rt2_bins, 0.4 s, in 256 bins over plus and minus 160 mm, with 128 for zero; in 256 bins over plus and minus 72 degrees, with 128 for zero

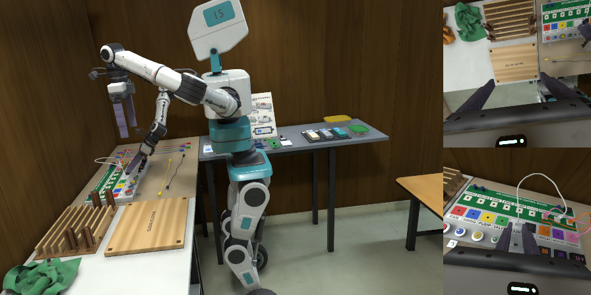R 566 -44 868, 70 4 -71, 9 -100 3, 27. L 410 379 1189, 0 0 -100, 0 -100 0, 128. Base. Camera 100 1493 1481, -1 -94 -34, -99 5 -10

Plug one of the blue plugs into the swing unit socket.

0 116 88 188 102 136 157 202 128 128 128 128 128 128 0 128 128 128
